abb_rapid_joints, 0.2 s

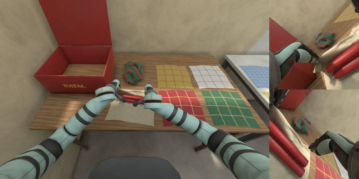R joints 36 24 -48 104 16 -93 92, 521 -73 867, 34 -2 -94, 94 -4 34, 0, tips 11 39 102, 19 40 105, 3 42 106. L joints 29 21 -32 104 17 -78 64, 545 100 878, 33 -3 -94, -94 10 -33, 0, tips 12 -34 106, 18 -43 106, 2 -40 106. Torso joints 275. Base. Head 0 46. Camera 121 0 1397, 63 0 -78, 0 -100 0
T_ROB_R: MoveAbsJ [35.5,23.5,-47.8,104.4,15.7,-92.5,92.0], vmax, fine, tool0;
T_ROB_R: g_MoveTo 0.0;
T_ROB_R: Set_thumb [10.5,39.3,102.3];
T_ROB_R: Set_index [19.0,39.8,104.8];
T_ROB_R: Set_middle [2.6,42.4,106.0];
T_ROB_L: MoveAbsJ [29.1,20.9,-32.5,104.0,17.4,-77.9,64.1], vmax, fine, tool0;
T_ROB_L: g_MoveTo 0.0;
T_ROB_L: Set_thumb [11.9,-34.3,105.8];
T_ROB_L: Set_index [17.8,-43.5,105.9];
T_ROB_L: Set_middle [2.3,-39.9,106.0];
Set_torso [275.0];
Set_base [0.0,0.0,0.0];
Set_head [0.0,45.8];

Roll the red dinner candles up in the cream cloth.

T_ROB_R: MoveAbsJ [35.1,23.5,-48.2,104.6,14.4,-92.2,92.4], vmax, fine, tool0;
T_ROB_R: Set_thumb [10.7,38.4,102.4];
T_ROB_R: Set_index [20.1,41.1,105.9];
T_ROB_R: Set_middle [2.0,42.5,106.1];
T_ROB_L: MoveAbsJ [28.6,21.4,-33.1,104.6,16.4,-77.3,64.8], vmax, fine, tool0;
T_ROB_L: g_MoveTo 0.1;
T_ROB_L: Set_thumb [16.1,-67.6,90.2];
T_ROB_L: Set_index [15.7,-22.2,94.9];
T_ROB_L: Set_middle [4.9,-28.7,99.4];
Set_base [0.1,0.2,0.0];
